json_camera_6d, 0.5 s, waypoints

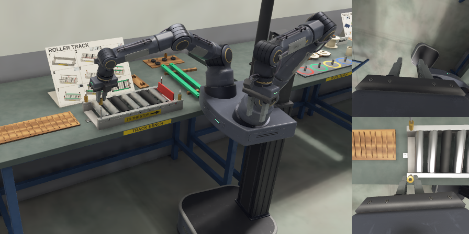R -331 -82 1776, -25 69 68, 79 -26 55, 17. L 271 -6 1363, -6 87 50, -68 -40 62, 43. Base. Camera 981, 6 -87 -49
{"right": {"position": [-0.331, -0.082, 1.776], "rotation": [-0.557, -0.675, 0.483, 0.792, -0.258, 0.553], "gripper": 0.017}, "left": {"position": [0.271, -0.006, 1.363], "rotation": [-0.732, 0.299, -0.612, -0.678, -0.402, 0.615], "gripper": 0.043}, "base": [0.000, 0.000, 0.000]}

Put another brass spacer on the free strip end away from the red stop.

{"right": {"position": [-0.332, -0.062, 1.787], "rotation": [-0.557, -0.676, 0.483, 0.792, -0.257, 0.553], "gripper": 0.000}, "left": {"position": [0.271, -0.007, 1.364], "rotation": [-0.732, 0.299, -0.612, -0.678, -0.401, 0.616], "gripper": 0.043}, "base": [0.000, 0.000, 0.001]}
